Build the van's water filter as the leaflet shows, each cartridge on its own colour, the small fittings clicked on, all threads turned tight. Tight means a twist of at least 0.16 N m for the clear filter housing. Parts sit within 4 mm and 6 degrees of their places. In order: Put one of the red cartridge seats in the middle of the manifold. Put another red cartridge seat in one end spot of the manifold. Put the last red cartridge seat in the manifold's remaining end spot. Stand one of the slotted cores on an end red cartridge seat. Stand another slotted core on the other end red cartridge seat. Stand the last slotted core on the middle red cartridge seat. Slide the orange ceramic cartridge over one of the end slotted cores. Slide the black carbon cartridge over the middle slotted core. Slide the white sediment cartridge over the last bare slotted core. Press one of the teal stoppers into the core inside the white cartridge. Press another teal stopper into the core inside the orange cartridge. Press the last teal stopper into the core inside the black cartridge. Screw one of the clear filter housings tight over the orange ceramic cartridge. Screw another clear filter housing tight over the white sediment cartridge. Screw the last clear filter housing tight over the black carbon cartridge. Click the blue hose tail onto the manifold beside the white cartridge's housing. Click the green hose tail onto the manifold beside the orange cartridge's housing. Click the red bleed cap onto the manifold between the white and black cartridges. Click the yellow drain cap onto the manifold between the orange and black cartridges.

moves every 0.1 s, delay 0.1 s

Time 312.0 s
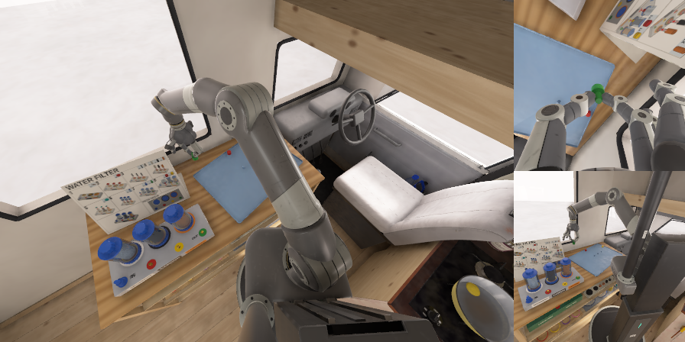C557 R418664383500600501410500543008t500481675i530594676m500513677r470594676e492557326

R510474445500479499500
R511491437500474499500e521470474
R511504435499471499500
R512511436499470499500
R511513435499468499500
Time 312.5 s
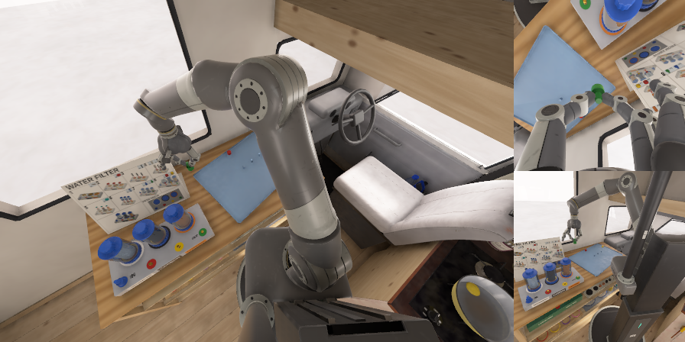C557 R423649353500600501400500502008t500481675i530594676m500513677r470594676e504539311

R511514435499468500500
R511516437499470500500
R511522440500474499500
R509531444500477500500
R507542453499482500500
